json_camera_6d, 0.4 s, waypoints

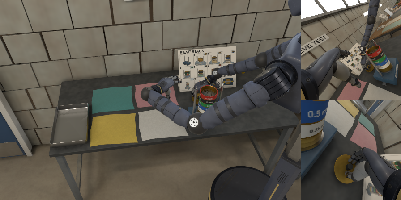R 345 -22 1889, 3 72 69, -100 5 -1, 34, tips 15 22 124, 21 71 126, 4 71 126, -13 72 122, -27 74 110. L 132 -56 1493, 40 29 87, -52 85 -4, 96, tips 15 12 123, 21 -106 124, 4 -106 125, -13 -107 122, -28 -104 102. Base. Camera 1324, -3 -72 -69
{"right": {"position": [0.345, -0.022, 1.889], "rotation": [0.039, 0.688, -0.724, -0.999, 0.047, -0.010], "gripper": 0.034, "thumb": [0.015, 0.022, 0.124], "index": [0.021, 0.071, 0.126], "middle": [0.004, 0.071, 0.126], "ring": [-0.013, 0.072, 0.122], "little": [-0.027, 0.074, 0.110]}, "left": {"position": [0.132, -0.056, 1.493], "rotation": [0.749, 0.441, -0.494, -0.525, 0.851, -0.035], "gripper": 0.096, "thumb": [0.015, 0.012, 0.123], "index": [0.021, -0.106, 0.124], "middle": [0.004, -0.106, 0.125], "ring": [-0.013, -0.107, 0.122], "little": [-0.028, -0.104, 0.102]}, "base": [0.000, 0.000, 0.000]}

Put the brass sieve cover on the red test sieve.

{"right": {"position": [0.345, -0.020, 1.890], "rotation": [0.040, 0.688, -0.725, -0.999, 0.049, -0.009], "gripper": 0.012, "thumb": [0.015, 0.034, 0.125], "index": [0.021, 0.061, 0.126], "middle": [0.004, 0.059, 0.126], "ring": [-0.013, 0.060, 0.122], "little": [-0.027, 0.064, 0.110]}, "left": {"position": [0.132, -0.056, 1.493], "rotation": [0.749, 0.441, -0.495, -0.525, 0.851, -0.036], "gripper": 0.096, "thumb": [0.015, 0.012, 0.123], "index": [0.021, -0.106, 0.124], "middle": [0.004, -0.106, 0.125], "ring": [-0.013, -0.107, 0.122], "little": [-0.028, -0.104, 0.102]}, "base": [0.000, 0.000, 0.000]}
